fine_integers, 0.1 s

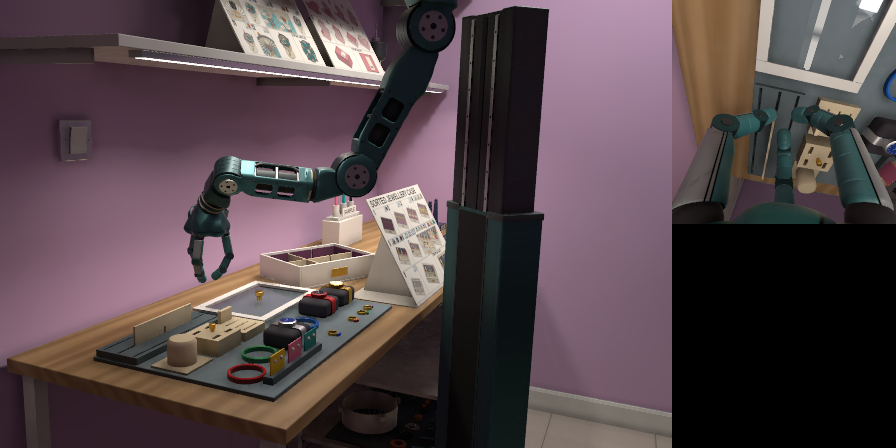R 519 -159 121, 2 -5 -100, -43 90 -6, 22, tips 0 -19 153, 17 10 152, -17 10 152. Base. Camera 783 1263 489, -37 -91 -17, -93 37 2
51923,-15941,12101,-6960,30513,-921,2207,0,-1927,15271,1655,955,15246,-1700,982,15241,0,0,0

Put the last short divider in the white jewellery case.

56103,-12558,12070,-9445,29747,-895,2224,0,-1978,15271,1635,971,15238,-1784,1041,15302,-1,1,1
